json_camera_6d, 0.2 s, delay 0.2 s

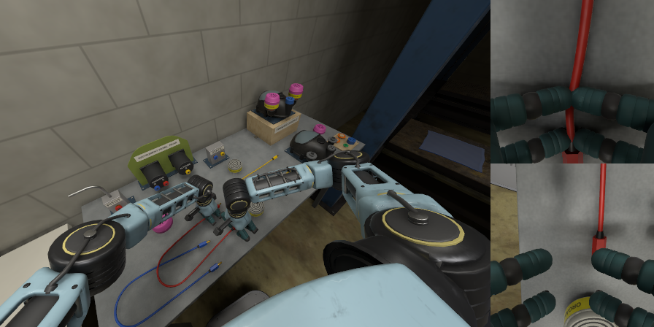R -25 234 598, 0 69 73, -72 -50 47, 25, tips 19 -21 109, 19 20 109, -19 20 109, -19 -20 109. L -153 230 715, 0 69 73, -76 -47 45, 0, tips 19 6 108, 19 -7 107, -19 -9 108, -19 8 108. Base. Camera 670, 0 -69 -73
{"right": {"position": [-0.025, 0.234, 0.598], "rotation": [-0.690, 0.525, -0.498, -0.724, -0.503, 0.472], "gripper": 0.025, "thumb": [0.019, -0.021, 0.109], "index": [0.019, 0.020, 0.109], "middle": [-0.019, 0.020, 0.109], "ring": [-0.019, -0.020, 0.109]}, "left": {"position": [-0.153, 0.230, 0.715], "rotation": [-0.653, 0.553, -0.517, -0.757, -0.474, 0.450], "gripper": 0.000, "thumb": [0.019, 0.006, 0.108], "index": [0.019, -0.007, 0.107], "middle": [-0.019, -0.009, 0.108], "ring": [-0.019, 0.008, 0.108]}, "base": [0.000, 0.000, 0.000]}

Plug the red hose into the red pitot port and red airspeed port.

{"right": {"position": [-0.034, 0.239, 0.602], "rotation": [-0.690, 0.525, -0.498, -0.724, -0.503, 0.472], "gripper": 0.025, "thumb": [0.019, -0.020, 0.109], "index": [0.019, 0.021, 0.109], "middle": [-0.019, 0.021, 0.109], "ring": [-0.019, -0.021, 0.109]}, "left": {"position": [-0.165, 0.190, 0.688], "rotation": [-0.653, 0.553, -0.518, -0.758, -0.474, 0.449], "gripper": 0.000, "thumb": [0.019, -0.008, 0.095], "index": [0.019, 0.013, 0.086], "middle": [-0.019, 0.013, 0.085], "ring": [-0.019, -0.014, 0.085]}, "base": [0.000, 0.000, 0.000]}
